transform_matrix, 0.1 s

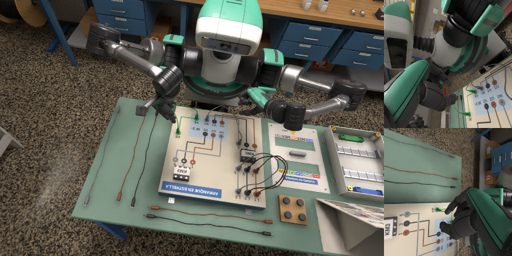R 388 -156 246, 6 42 -91, -56 -74 -38, 9, tips 15 30 124, 15 64 126, 6 44 75, -10 40 66, -21 39 59. L 305 91 263, -13 -52 -85, 95 18 -25, 10, tips 15 -29 124, 15 -64 125, 6 -44 74, -10 -40 66, -21 -39 60. Base. Camera 828 -68 875, -55 -1 -83, -13 99 7
right matrix: 0.826 -0.560 0.058 0.388 -0.530 -0.738 0.418 -0.156 -0.192 -0.376 -0.907 0.246; gripper: 0.009; thumb: 0.015 0.030 0.124; index: 0.015 0.064 0.126; middle: 0.006 0.044 0.075; ring: -0.010 0.040 0.066; little: -0.021 0.039 0.059
left matrix: -0.288 0.949 -0.127 0.305 0.836 0.185 -0.517 0.091 -0.467 -0.255 -0.847 0.263; gripper: 0.010; thumb: 0.015 -0.029 0.124; index: 0.015 -0.064 0.125; middle: 0.006 -0.044 0.074; ring: -0.010 -0.040 0.066; little: -0.021 -0.039 0.060
base: 0.000 0.000 0.000

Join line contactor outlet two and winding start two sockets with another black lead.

right matrix: 0.892 -0.393 0.224 0.437 -0.448 -0.839 0.309 -0.178 0.066 -0.376 -0.924 0.218; gripper: 0.010; thumb: 0.015 0.029 0.125; middle: 0.006 0.043 0.074
left matrix: -0.478 0.857 -0.190 0.290 0.833 0.375 -0.407 0.030 -0.277 -0.353 -0.894 0.267; little: -0.021 -0.039 0.059
